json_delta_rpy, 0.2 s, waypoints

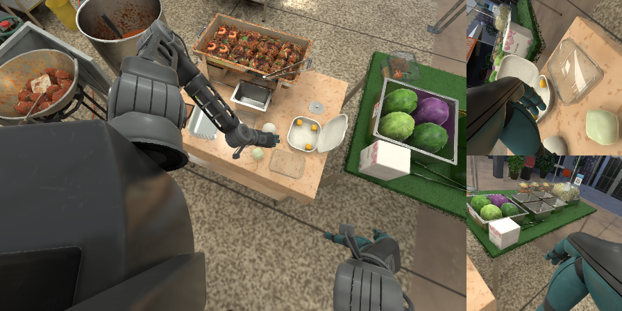R 451 14 400, 4 28 -96, 100 -6 3, 96, tips 15 -12 123, 21 106 124, 4 106 125, -13 107 122. L 336 415 117, 15 49 -86, -96 28 0, 74, tips 15 -2 125, 21 -91 125, 4 -91 125, -13 -92 122. Base. Camera 165 56 890, 3 36 -93, 100 -9 0

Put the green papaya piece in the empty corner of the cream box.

{"right": {"position": {"x": 0.0, "y": 0.2, "z": 0.2}}, "left": {"position": {"x": -6.7, "y": -14.3, "z": -4.0}, "rotation": {"roll": 0.0, "pitch": 0.0, "yaw": 9.5}, "thumb": {"thumb_x": 0.1, "thumb_y": 0.3, "thumb_z": 0.0}, "index": {"index_x": 0.0, "index_y": -0.2, "index_z": 0.0}, "middle": {"middle_x": 0.0, "middle_y": -0.2, "middle_z": 0.0}, "ring": {"ring_x": 0.0, "ring_y": -0.6, "ring_z": 0.0}}, "base": {"forward": 0.0, "left": 0.1, "turn_left": 0.0}}
